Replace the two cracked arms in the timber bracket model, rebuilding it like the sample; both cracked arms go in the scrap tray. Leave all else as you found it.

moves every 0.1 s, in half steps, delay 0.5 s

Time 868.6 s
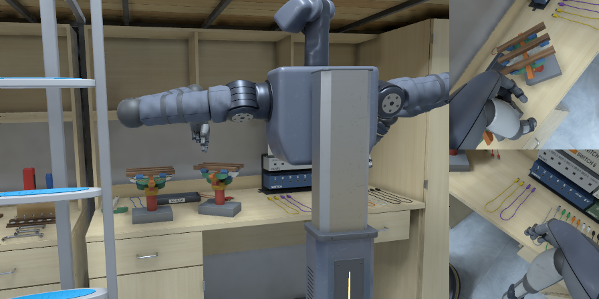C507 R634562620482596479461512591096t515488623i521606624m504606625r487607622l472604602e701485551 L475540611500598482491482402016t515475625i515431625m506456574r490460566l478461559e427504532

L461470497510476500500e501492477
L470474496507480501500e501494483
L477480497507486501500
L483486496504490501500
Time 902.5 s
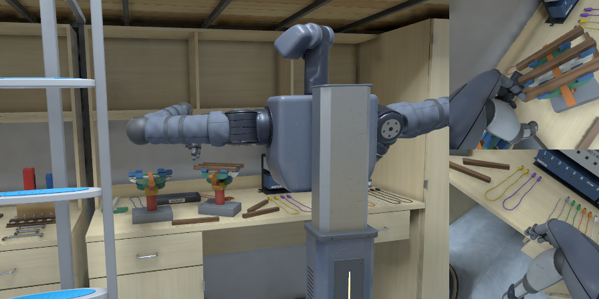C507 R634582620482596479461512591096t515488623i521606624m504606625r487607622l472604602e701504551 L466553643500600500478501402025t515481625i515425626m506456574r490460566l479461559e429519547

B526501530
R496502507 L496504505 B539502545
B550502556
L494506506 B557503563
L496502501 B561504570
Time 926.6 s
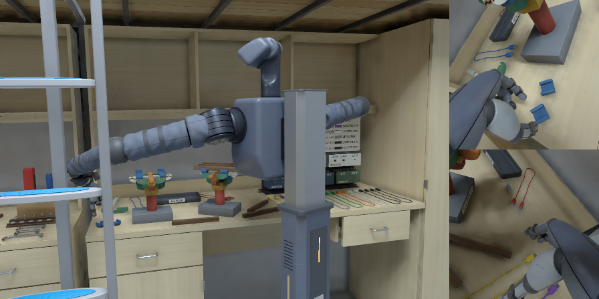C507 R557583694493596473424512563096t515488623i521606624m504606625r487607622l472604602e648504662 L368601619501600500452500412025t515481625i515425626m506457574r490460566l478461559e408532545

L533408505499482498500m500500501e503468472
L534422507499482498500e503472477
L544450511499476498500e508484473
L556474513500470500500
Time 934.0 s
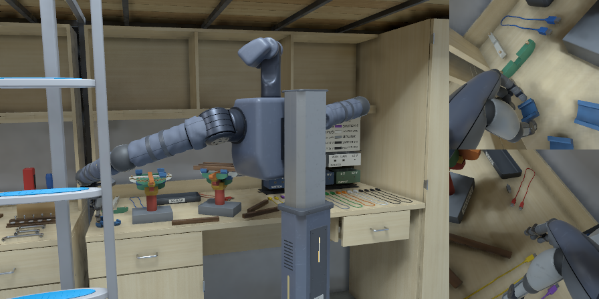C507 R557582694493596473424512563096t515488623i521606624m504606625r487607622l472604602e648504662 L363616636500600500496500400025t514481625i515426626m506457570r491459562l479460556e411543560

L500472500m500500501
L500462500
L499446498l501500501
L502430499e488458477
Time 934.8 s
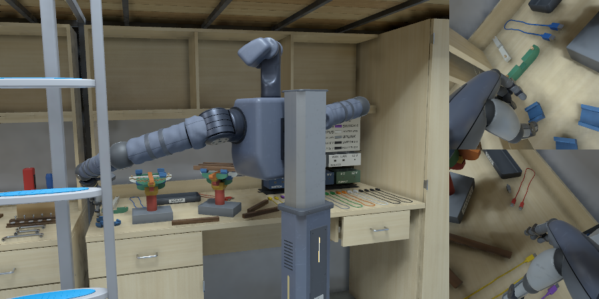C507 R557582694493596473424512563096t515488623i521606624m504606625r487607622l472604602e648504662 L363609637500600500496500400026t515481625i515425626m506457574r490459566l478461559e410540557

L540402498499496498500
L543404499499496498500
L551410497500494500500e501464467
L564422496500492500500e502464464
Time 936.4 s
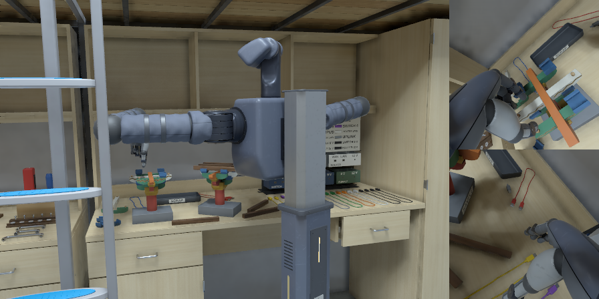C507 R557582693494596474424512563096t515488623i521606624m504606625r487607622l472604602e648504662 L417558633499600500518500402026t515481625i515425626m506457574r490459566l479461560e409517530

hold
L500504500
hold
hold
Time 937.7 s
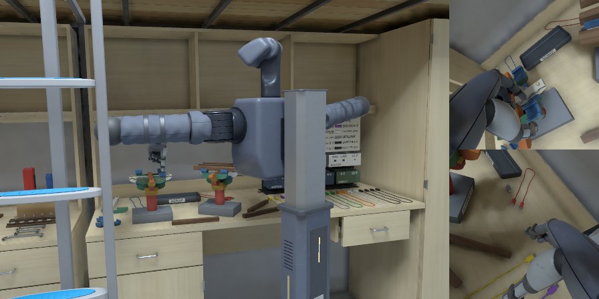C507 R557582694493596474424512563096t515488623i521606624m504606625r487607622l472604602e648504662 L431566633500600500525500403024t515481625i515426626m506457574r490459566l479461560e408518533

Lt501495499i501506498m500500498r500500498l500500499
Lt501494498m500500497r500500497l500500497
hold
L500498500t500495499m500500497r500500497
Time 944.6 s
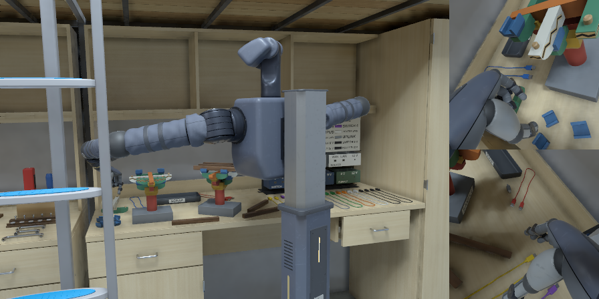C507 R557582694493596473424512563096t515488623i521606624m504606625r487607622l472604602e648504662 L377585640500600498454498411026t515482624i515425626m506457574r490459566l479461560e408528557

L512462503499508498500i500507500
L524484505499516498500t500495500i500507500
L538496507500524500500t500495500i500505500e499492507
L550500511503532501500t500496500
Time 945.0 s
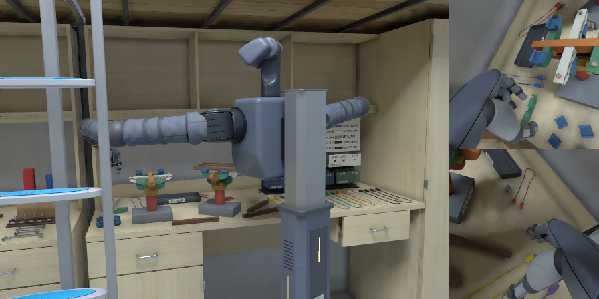C507 R557582694493596473424512563096t515488623i521606624m504606625r487607622l472604602e648504662 L377565640500600498454499411026t515482624i515425626m506457574r490459566l479461560e407522556

L558500512502536499500t500496499i500506498m500500499l500500499
L559502511500538500500t500498500i500501500m500499500l501500500
L558500514500538500500i500499500
L558500514500538500500m500500501
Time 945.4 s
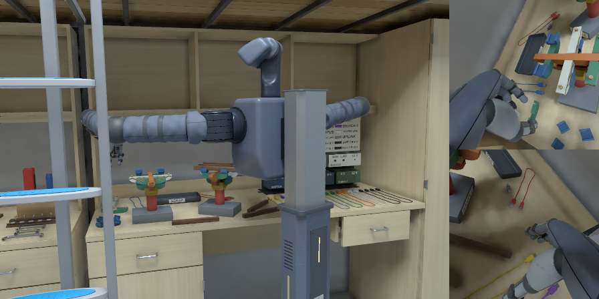C507 R557583694493596473424512563096t515488623i521606624m504606625r487607622l472604602e648504662 L380559640501600498447499415017t515477625i515432626m506457574r490459566l479461560e407519558

L558500512502538499500
L559500511502538499500
L559500511500538500500
L558500512500536500500e505496531
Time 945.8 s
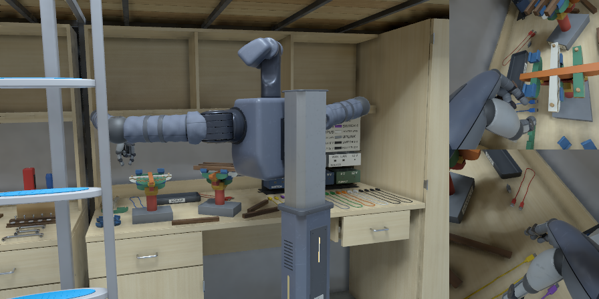C507 R557582694493596474424512563096t515488623i521606624m504606625r487607622l472604602e648504662 L394559643500600499424499435012t515473624i515435626m507456574r490459566l479461559e407519561

L549502512500532500500
L539504509501526497500
L521520504501514497500
L506534499500504500500
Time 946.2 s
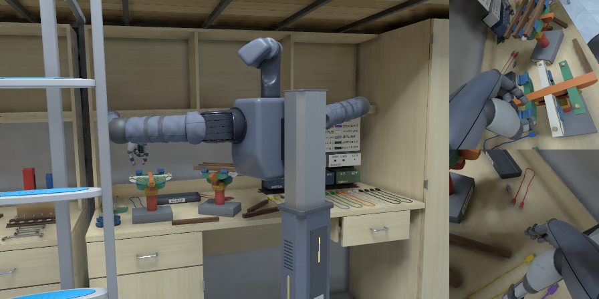C507 R557582694494596474424512563096t515488623i521606624m504606625r487607622l472604602e648504662 L405559646499600500410499456013t515473625i515434626m507457575r490459566l479461559e408520565

L499536498
L500526500
L500514500
hold
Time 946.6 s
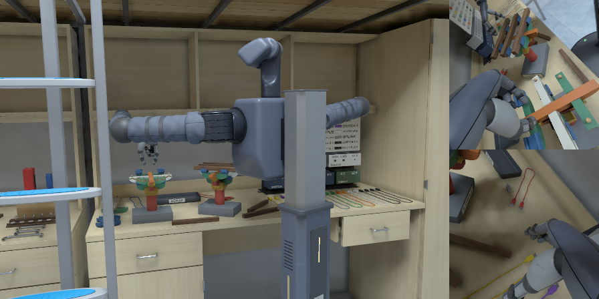C507 R557583694493596473424512563096t515488623i521606624m504606625r487607622l472604602e648504662 L415559648500600500403500476013t515473625i515433626m507457575r490459566l479461560e409520571

hold
hold
L499506498
L501514497
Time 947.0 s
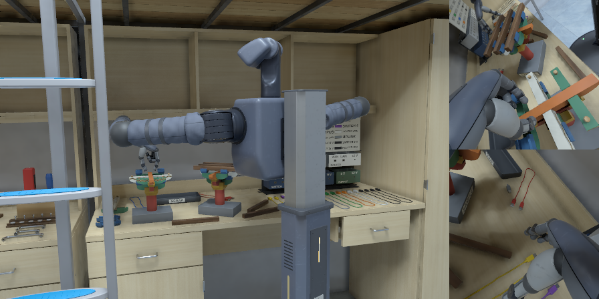C507 R557582694493596473424512563096t515488623i521606624m504606625r487607622l472604602e648504662 L415566648500600500403500477013t515473625i515434626m507457575r490459566l479461560e409523571

L501524497
L501530497t500495500i500505500
L499526498t500494500i500506500
L500518500i500506500
L502510499t500495500i501506500
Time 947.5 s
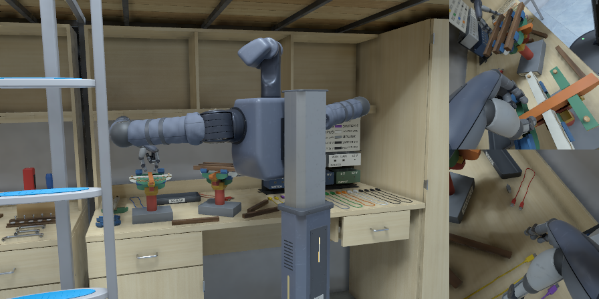C507 R557582694493596474424512563096t515488623i521606624m504606625r487607622l472604602e648504662 L415567648500600500403500477013t515473625i515434626m507457575r490459566l479461560e409524570

Lt500497499i501504499
L500500500t500492497i501508497m500500498r500500499l500500499
Lt501488496i501511496m500500497r500500497l500500497
Li501512496
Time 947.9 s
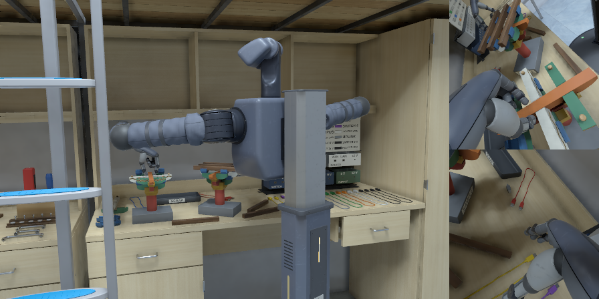C507 R557582694493596473424512563096t515488623i521606624m504606625r487607622l472604602e648504662 L415572647500600500403500477007t515469625i515437626m507457575r490459566l479461560e409526570

Lt501488496m500500497r500500497
Lm500500497r500500497l501500498
Li502511496m500500497l501499498
L500498500497500499500t501488497m500500497r500500497l501499498
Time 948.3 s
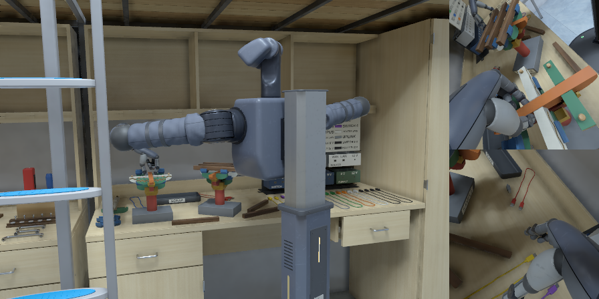C507 R557583694493596474424512563096t515488623i521606624m504606625r487607622l472604602e648504662 L415573647500600500403500477005t515468624i516439626m507457574r490459565l479461559e409526570

L500498500495500498500m500500497r500500497l500500498
L501498502490500498500e504492520
L499498503488500497500m500500497r500499497l500500498
L501494502
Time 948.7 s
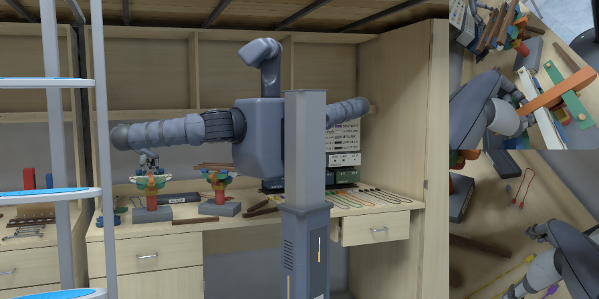C507 R557582694493596473424512563096t515488623i521606624m504606625r487607622l472604602e648504662 L415573647500600500403500477004t515468624i515440626m507456570r490460562l479461556e409526570

L500492500m500500497l500499498
L499492498
Lm500499498r499499499l500499499
hold
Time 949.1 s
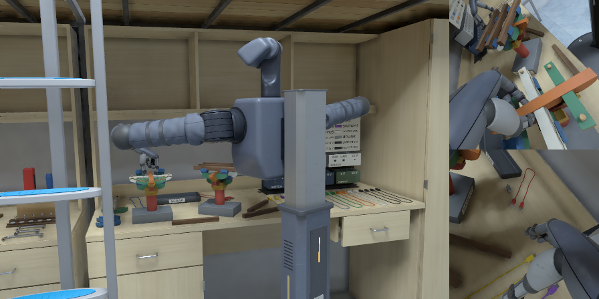C507 R557582694493596474424512563096t515488623i521606624m504606625r487607622l472604602e648504662 L415573647501600495403500477004t515467624i516439625m507456567r490460559l479460553e410526572

hold
L500490500
L500480500
L502470499
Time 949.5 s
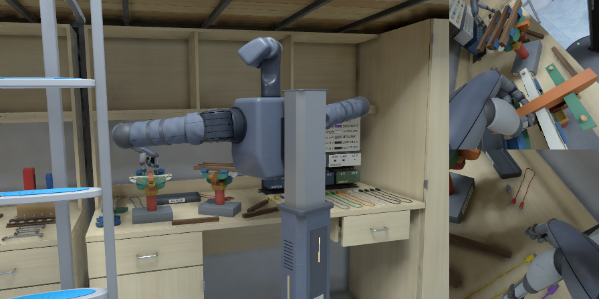C507 R557582694493596473424512563096t515488623i521606624m504606625r487607622l472604602e648504662 L415572647502600493403500477004t515467624i516439625m507456564r491459557l479459551e410525574

L502462499
L500450500
L499442498e498468505
L496452495497496499500
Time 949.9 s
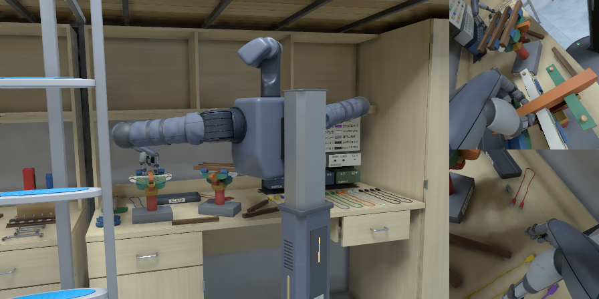C507 R557583694493596473424512563096t515488623i521606624m504606625r487607622l472604602e648504662 L415570647502600493403500477005t515467624i516439625m507455563r490458556l478459551e410524574

L491470489498488501500
L484486479500476500500
L478496468502466499500
L473500464502462499500
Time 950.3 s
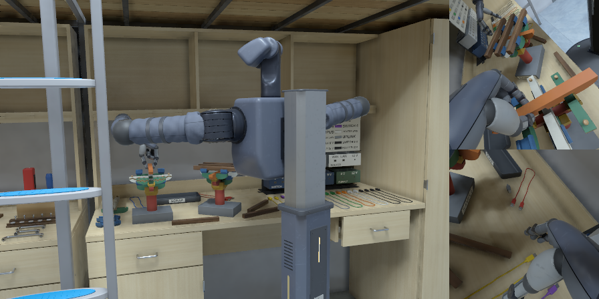C507 R557583694494596473424512563096t515488623i521606624m504606625r487607622l472604602e648504662 L415560647502600493403500477005t515467624i516439625m507455563r490458556l478459551e410520574

L473500464500462500500
L474500465500462500500
L475500467500462500500
L474500465500462500500
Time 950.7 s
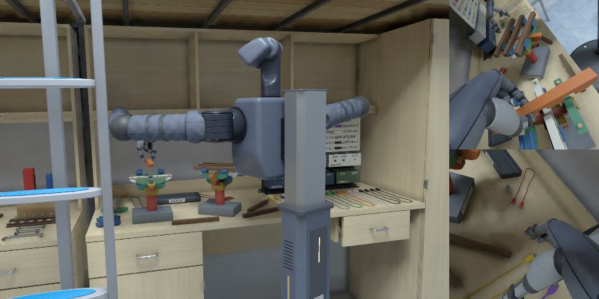C507 R557583694493596473424512563096t515488623i521606624m504606625r487607622l472604602e648504662 L413556644503600493406500465005t515467624i516439625m507455563r490458556l478459551e409518570

L474500465500462500500
L474500465500462500500
L474498465500464500500
L474498465500464500500t502488497r500499499l500499500e507490440
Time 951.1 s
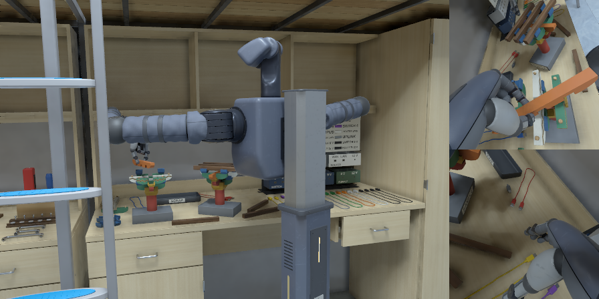C507 R557583694493596473424512563096t515488623i521606624m504606625r487607622l472604602e648504662 L406556636505600494422500437005t515467624i516439625m507455563r490458556l478459551e407519552

L474500465500462500500
L474500465500462500500
L474500465501462502500
L474500465501462502500
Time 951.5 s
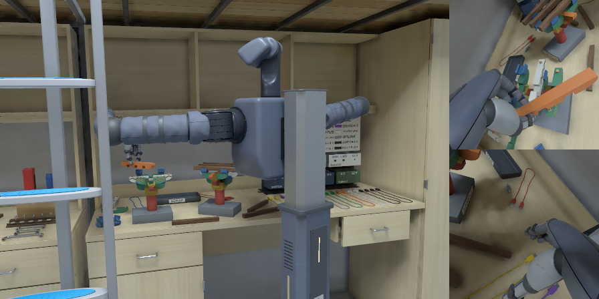C507 R557582694493596473424512563096t515488623i521606624m504606625r487607622l472604602e648504662 L401556628506600496443500418005t515467624i516439625m507455563r490458556l478459551e407519539

L476500465500462500500
L477500467500462500500
L475500467500462500500
L474502465500464500500
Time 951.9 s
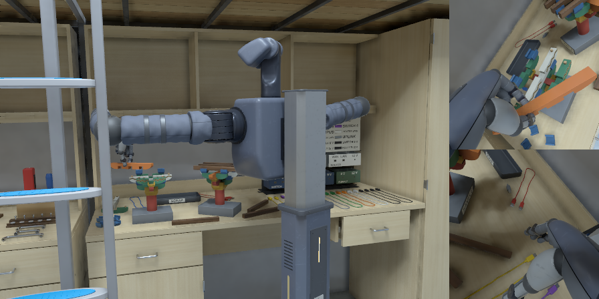C507 R557582694493596473424512563096t515488623i521606624m504606625r487607622l472604602e648504662 L396556622507600497465500406005t516467625i516439625m507455563r490457556l478458551e409518530

L474506465500464500500
L478520468498466501500
L480536474498470501500
L487552484500480500500
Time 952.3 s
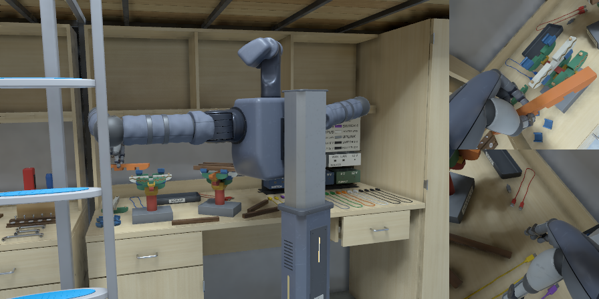C507 R557582694493596473424512563096t515488623i521606624m504606625r487607622l472604602e648504662 L390556614507600500497500400005t516467625i516439625m507455563r490457556l478458551e413517518

L494562492
L499568498
L500568500
L500568500
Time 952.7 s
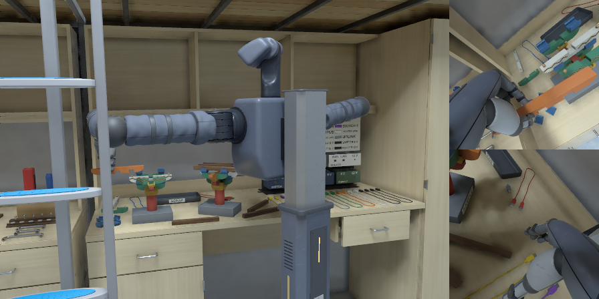C507 R557582693493596474424512563096t515488623i521606624m504606625r487607622l472604602e648504662 L385560607507600501521500402005t516467625i516439625m507455563r490457556l478458551e417517511

L500566500
L500566500
L500566500
L502568499
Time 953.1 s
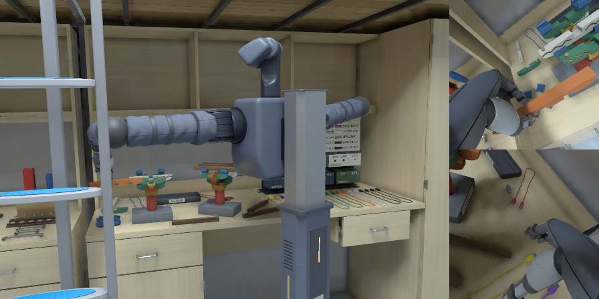C507 R557582694493596473424512563096t515488623i521606624m504606625r487607622l472604602e648504662 L384573606507600501525500403005t516467625i516439625m507455563r490457556l478458551e417518510

L500566500
L499566498
L500560500
L502546499
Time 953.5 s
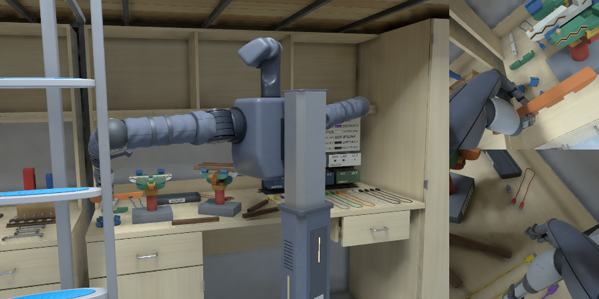C507 R557582694493596474424512563096t515488623i521606624m504606625r487607622l472604602e648504662 L384589606507600501525500403005t516467625i516439625m507455563r490457556l478458551e416520512

L500530500e494500511
L500514500
hold
hold
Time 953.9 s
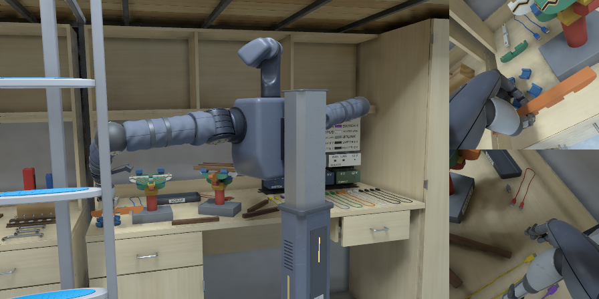C507 R557582694493596474424512563096t515488623i521606624m504606625r487607622l472604602e648504662 L384603606507600501525500403005t516467625i516439625m507455563r490457556l478458551e415523515

hold
L500508500498500501500
L498518501
L498528501496502502500
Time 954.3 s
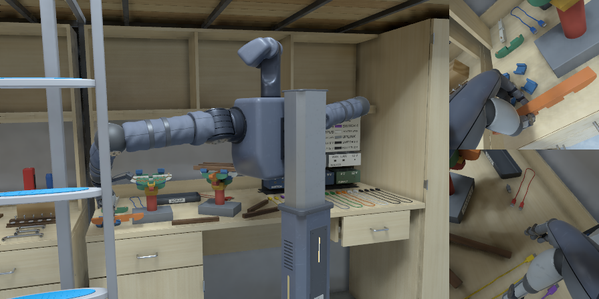C507 R557582694493596474424512563096t515488623i521606624m504606625r487607622l472604602e648504662 L384607606507600502525500403005t516467625i516439625m507455563r490457556l478458551e414523517

L498530501496504502500t501491497i501508498
L500526500t500497499i500503499
L500520500t500501500i500499500
Lt500502500i500498500
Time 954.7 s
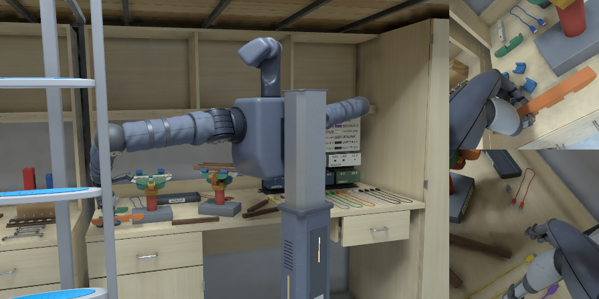C507 R557582693493596474424512563096t515488623i521606624m504606625r487607622l472604602e648504662 L384609606506600501525499403005t516467625i516439625m507455563r490457556l478458551e414524518

Lt500503500i500497500
Lt500504500i500496500
L500500500t500504500i500497500m500500501r500500501
Lm500500502r500501502l500500503
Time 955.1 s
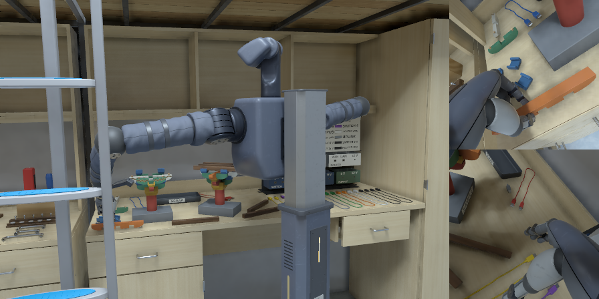C507 R557583694493596473424512563096t515488623i521606624m504606625r487607622l472604602e648504662 L384614606506600499523498403006t516468624i515438626m507455563r490457556l478458551e413526520

L500498500t500501500m500500506r500502506l501502505
L499490498r500501504l501502506
L500480500m499500505r500503504l500501503
L500470500r500502503l500500502
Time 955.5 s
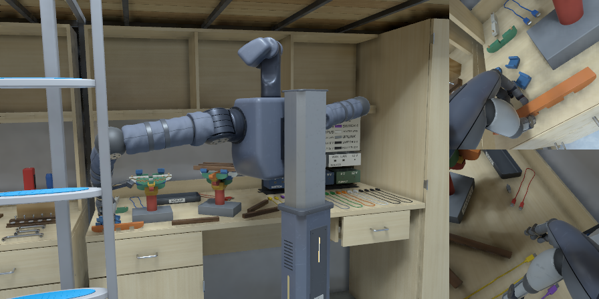C507 R557582694493596474424512563096t515488623i521606624m504606625r487607622l472604602e648504662 L384615606506600499523498403012t515472625i515434626m507455563r490457556l478458551e413526521

L502458499m500500502r500501503l500500502
L500438500m500500502r500500502
L500418500m500500502r500500502
L500402500m500500502r500500502
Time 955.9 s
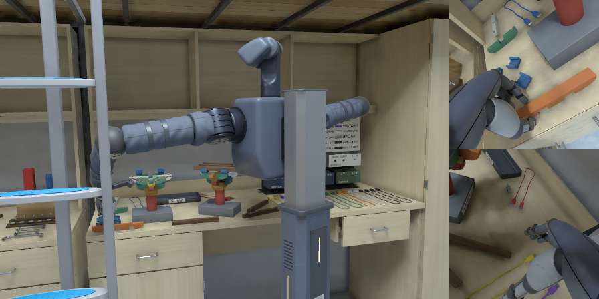C507 R557582694494596473424512563096t515488623i521606624m504606625r487607622l472604602e648504662 L383613606506600499523498403014t515473625i515433626m507455569r490459561l478460557e413525520

L500392500m500500502l501501501
L501388502r500499501
L503388501t500502500i500498500
L504394505m500501501
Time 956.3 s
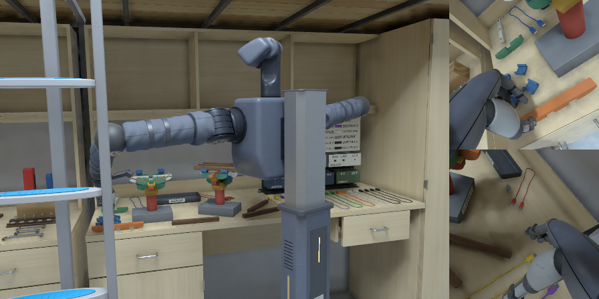C507 R557582694494596473424512563096t515488623i521606624m504606625r487607622l472604602e648504662 L384600606506600499523498403014t515473625i516433626m506456571r490461564l478460558e414522515

L506402508
L509422511i499499500
L513442516
L520468526
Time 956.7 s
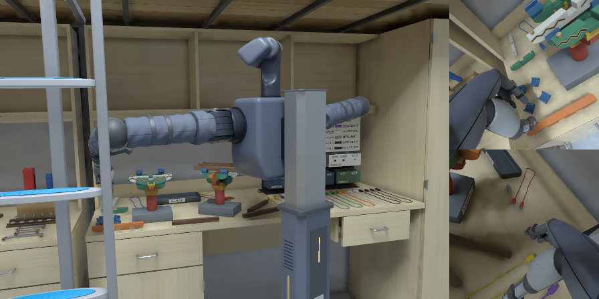C507 R557583694493596473424512563096t515488623i521606624m504606625r487607622l472604602e648504662 L384577606505600499523498403014t515473625i516433626m506456573r490460566l479461559e417518511

L529490537501500502500
L543500553500500504500
Re498500501 L557502567e480496544
L567500578502500504500
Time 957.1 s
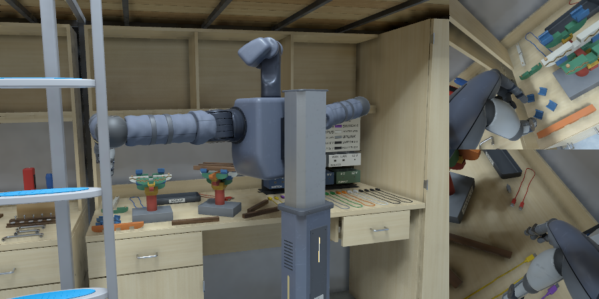C507 R557582694493596473424512563096t515488623i521606624m504606625r487607622l472604602e648504662 L386559609505600499523498403016t515475625i515431626m506457574r490460566l479461559e416517512

L569498583502500504500
L567502580502500504500
L560502572502500504500
L546502556
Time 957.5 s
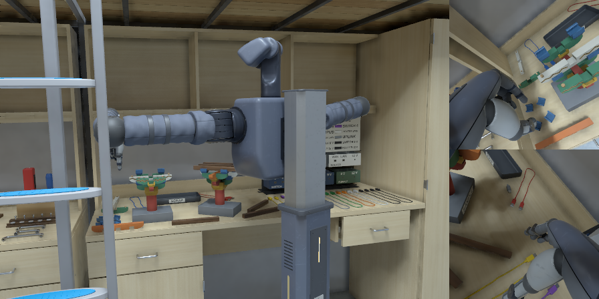C507 R557582693494596474424512563096t515488623i521606624m504606625r487607622l472604602e648504662 L393558617504600499523498403016t515475625i515431626m506457574r490460566l479461559e414517516

L532504538501500502500
L514518518
L504532505e499504503
L500534500e500504496
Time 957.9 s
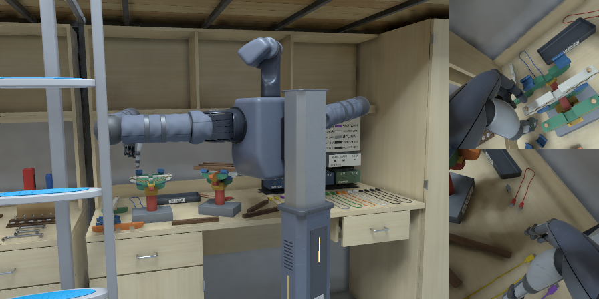C507 R557583694493596474424512563096t515488623i521606624m504606625r487607622l472604602e648504662 L407558635501600500523500403016t515475625i515431626m506457574r490460566l479461559e409517529

L499526498e500502496
L499516498e500502496
hold
L500500500
